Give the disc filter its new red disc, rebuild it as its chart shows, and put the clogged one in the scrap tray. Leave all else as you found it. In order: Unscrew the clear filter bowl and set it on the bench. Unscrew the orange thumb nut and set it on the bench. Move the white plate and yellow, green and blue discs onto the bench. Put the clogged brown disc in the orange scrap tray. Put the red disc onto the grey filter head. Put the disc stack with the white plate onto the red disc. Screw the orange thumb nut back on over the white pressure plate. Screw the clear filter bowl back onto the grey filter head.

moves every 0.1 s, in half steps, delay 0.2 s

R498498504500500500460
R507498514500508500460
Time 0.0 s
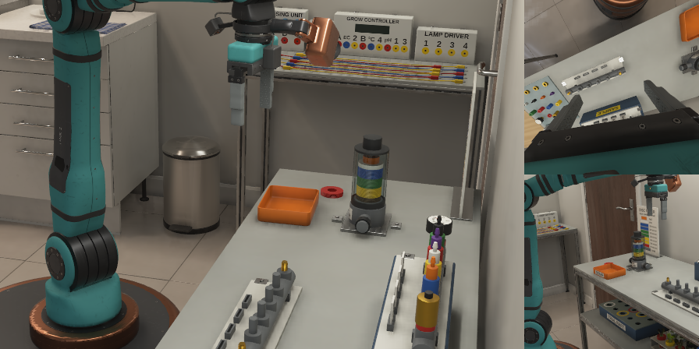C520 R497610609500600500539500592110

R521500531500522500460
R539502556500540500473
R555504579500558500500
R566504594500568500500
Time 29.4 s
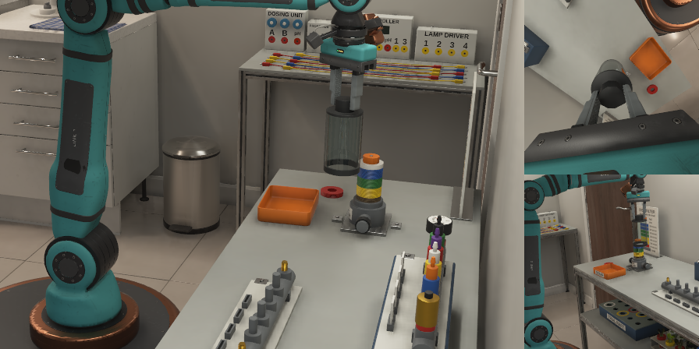C520 R542625674500600501437499578041

R466618463500578500500
R478620480500564500500
R489608491500548500500
R494584498498534499500
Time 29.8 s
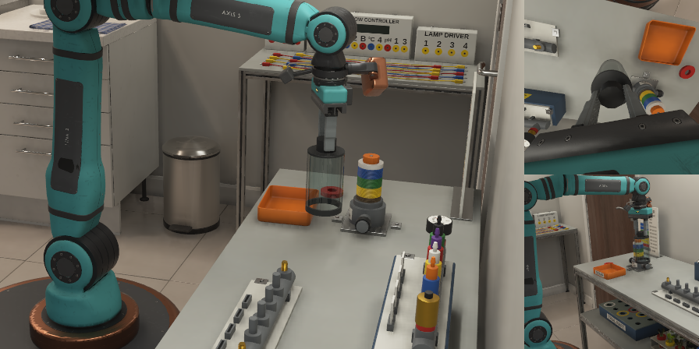C520 R534644665500600500489500599041

R497554501498520499500
R497524501
hold
hold
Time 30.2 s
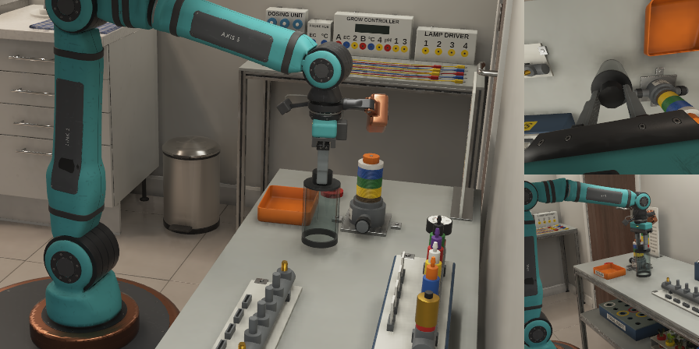C520 R533659664500600500510500600041

hold
hold
hold
R499498502
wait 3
R499502502
R499508502
R500512500
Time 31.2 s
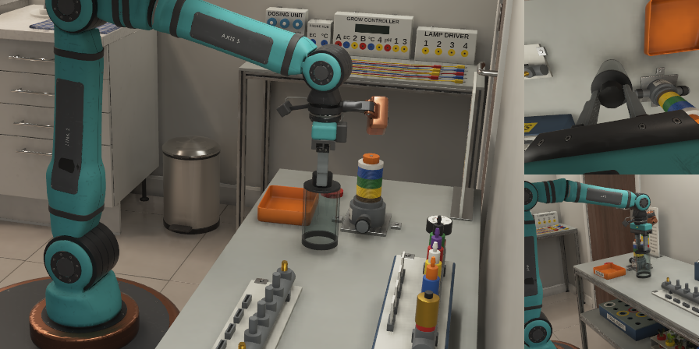C520 R533660664500600500510500600041

R498512499
R498508499
hold
hold
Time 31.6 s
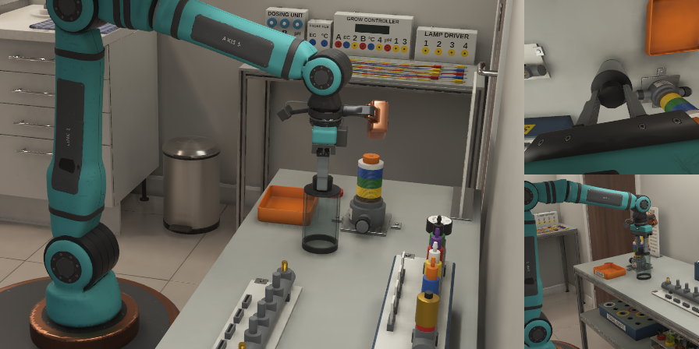C520 R533662664500600500510500600041

hold
R497498501500500500517
hold
hold
hold
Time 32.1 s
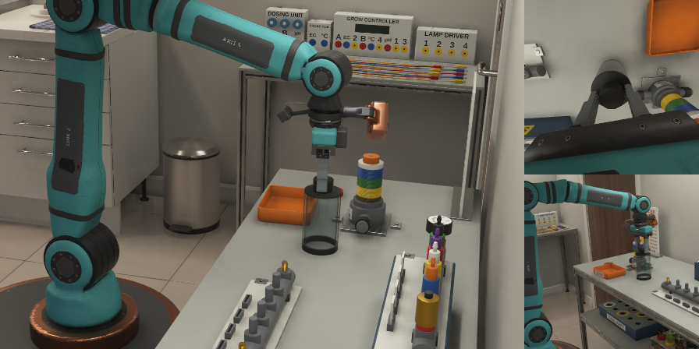C520 R533662664500600500510500600057

R500484500
R500458500
R503438508500518500500
R513430521500544500500
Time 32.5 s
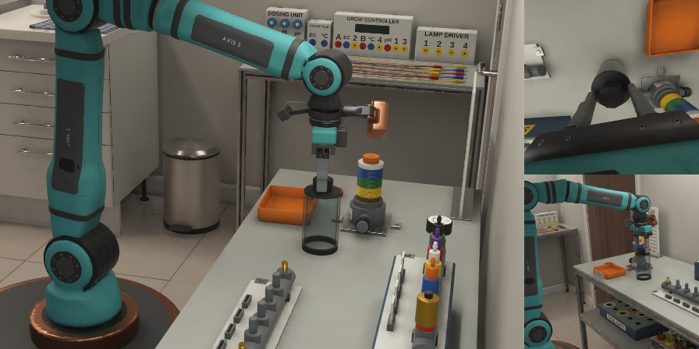C520 R533661664500600500510500600058

R527444533500574500500
R536464542500596500500
R538482547500608500500
R539490550500612500500
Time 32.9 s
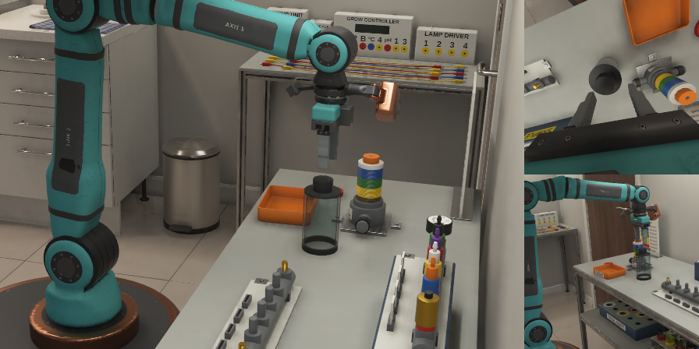C520 R536650668500600500540500592058

R541492551501614498500
R542492549501614498500
R541492551500614500500
R540492548500614500500
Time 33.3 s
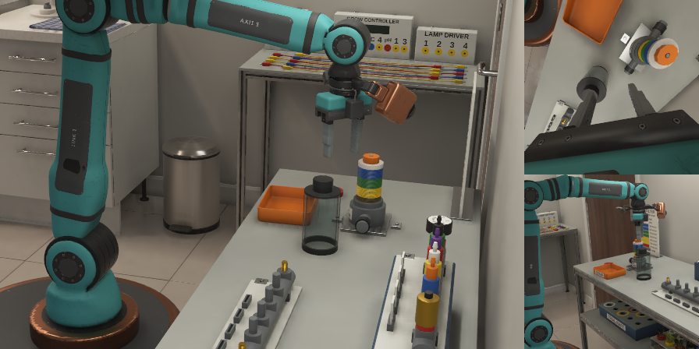C520 R544649677500600500590500545058

R541492551500614500500
R540490548500612500500
R539490550502612501500
R540492548502614501500
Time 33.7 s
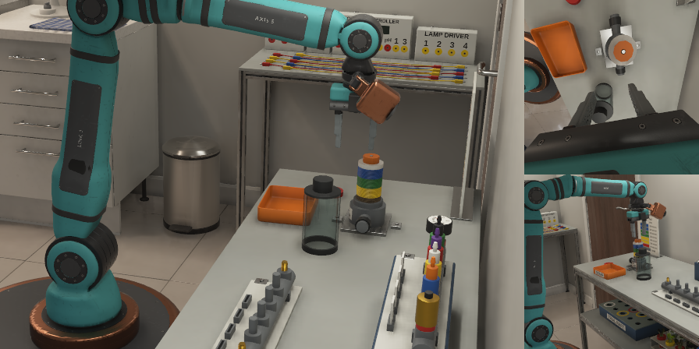C520 R552648686500600499597500475058

R538502547500608500500
R534522541500596500500
R526542531500570500500
R513552516501540498500
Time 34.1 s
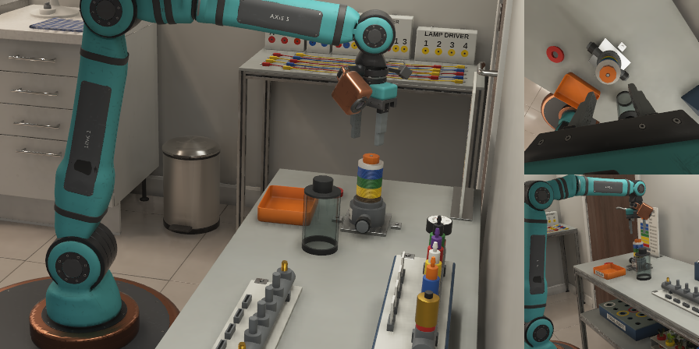C520 R559647694500600500559500419058

R502548505
R497540501
R498524499
R498512499
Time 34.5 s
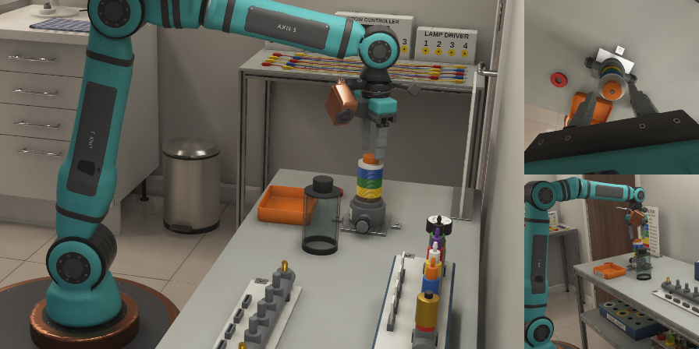C520 R562656697500600500537500407058

hold
hold
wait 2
R498498499500500500460
R498498499500500500460
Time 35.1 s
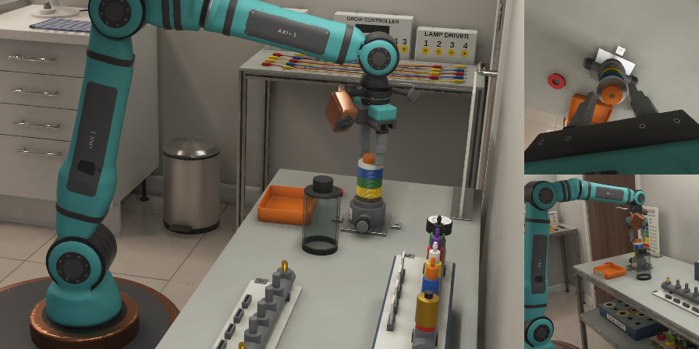C520 R562659697500600500537500407058

R498498499500500500460
R496496500502500501490
R496496500502492501490
R497496501500456500490
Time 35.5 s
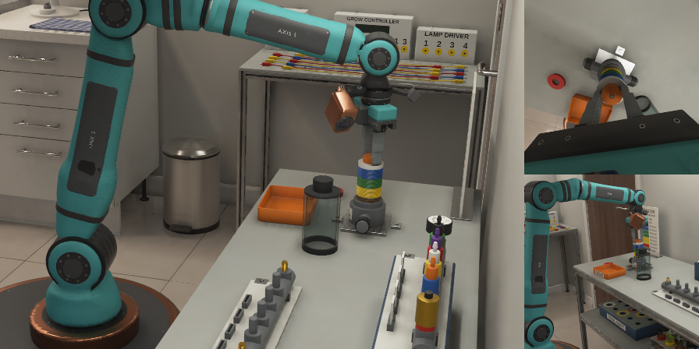C520 R562659697500600500537500407034

R497496501500414500500
R497496501500382500500
R498496499500374500500
R498496499500372500500
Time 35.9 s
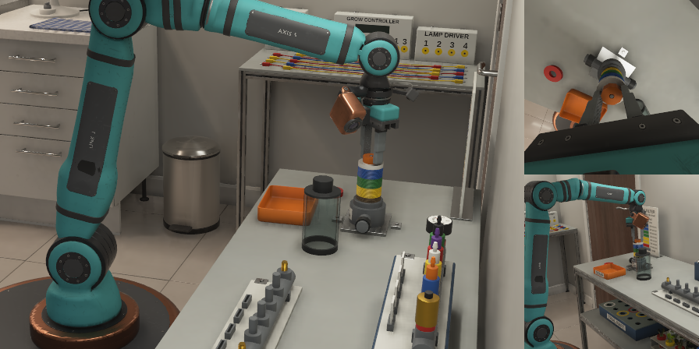C520 R562659697500600500557500418034

R498496499500372500500
R498496499500372500500
R498496499500374500500
R498496499500374500500
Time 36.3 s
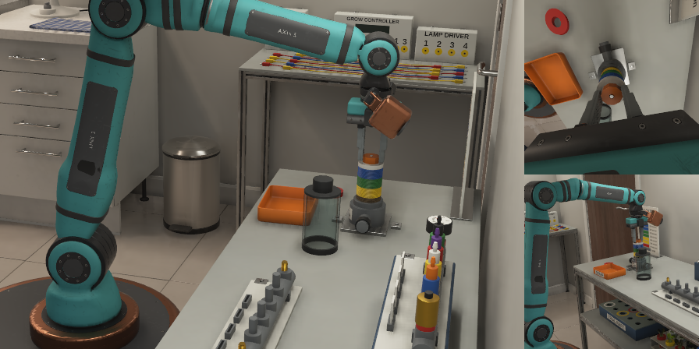C520 R562659697500600500599500484034

R498496499500374500500
R500496500500374500500
R500496500500372500500
R500496500500372500500
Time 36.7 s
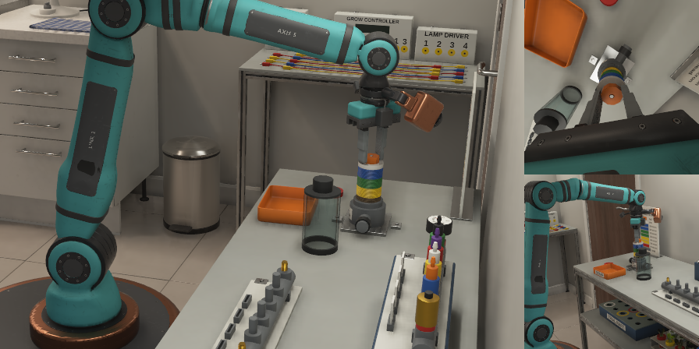C520 R562659697500600500580500559034

R500496500500372500500
R500496500501374498500
R500496500501374498500
R500496500501374498500
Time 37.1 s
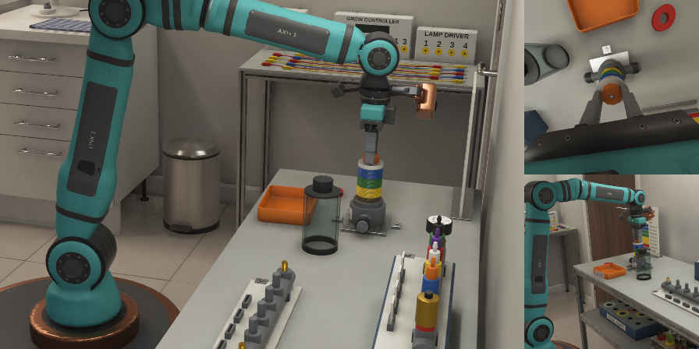C520 R562659697499600500513500599034

R500496500501372498500
R501496503501372498500
R501496503501374498500
R499496502500374500500
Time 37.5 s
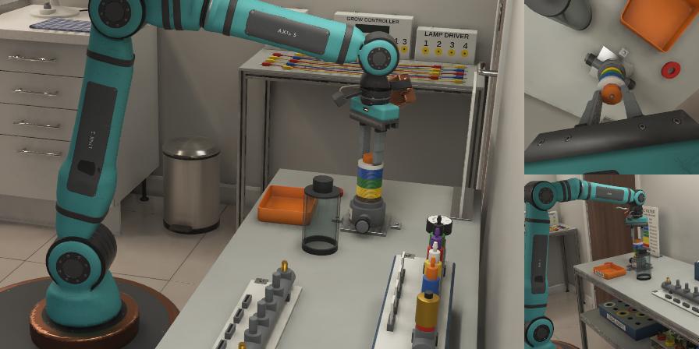C520 R562659697500600500439500579034

R499496502500374500500
R499496502500372500500
R499496502500372500500
R499496502500372500500
